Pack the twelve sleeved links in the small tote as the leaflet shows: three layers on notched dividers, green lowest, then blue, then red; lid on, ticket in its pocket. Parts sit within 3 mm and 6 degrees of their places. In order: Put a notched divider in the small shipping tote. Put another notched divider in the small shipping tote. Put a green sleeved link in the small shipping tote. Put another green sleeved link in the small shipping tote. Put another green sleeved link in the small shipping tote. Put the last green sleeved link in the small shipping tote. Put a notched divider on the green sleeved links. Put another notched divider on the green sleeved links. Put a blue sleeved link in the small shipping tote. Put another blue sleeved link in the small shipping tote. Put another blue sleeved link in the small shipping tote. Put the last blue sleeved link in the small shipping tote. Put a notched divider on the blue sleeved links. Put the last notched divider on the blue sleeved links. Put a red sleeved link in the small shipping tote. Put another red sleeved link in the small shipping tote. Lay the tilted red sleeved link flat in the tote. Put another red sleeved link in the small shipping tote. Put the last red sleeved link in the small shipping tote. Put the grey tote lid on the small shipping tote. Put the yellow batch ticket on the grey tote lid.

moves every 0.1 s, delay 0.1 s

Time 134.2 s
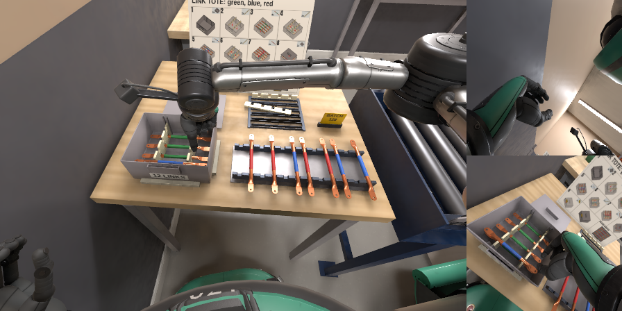C554 R479591327494598482482517597005t515533624i515561626m506544574r490540565l479539559e568536312 L432570261532438572589546500021t515471624i521436626m504435625r488435622l472433610e436569159 E490549

R551499500506481506500e570499467
R552501500506481506500e568499458
R552503500506481505500e563498452
R552504499506482505500
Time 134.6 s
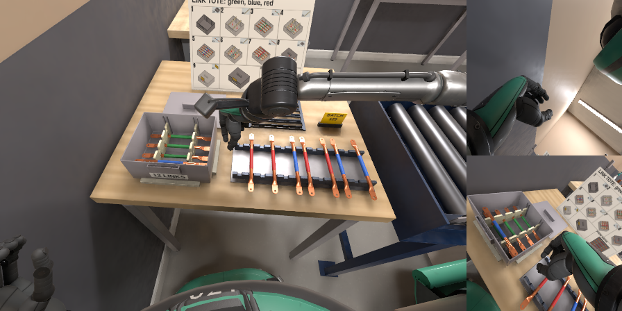C554 R499592326490599489457505590005t515533624i515561626m506544574r490540566l479539559e596537297 L430572260533438571589546499021t515471624i521436626m504435625r488435622l472433610e433571158 E490549

R552506499506482505500
R552507499506481506500
R551507499506481506500
R550507499506481505500
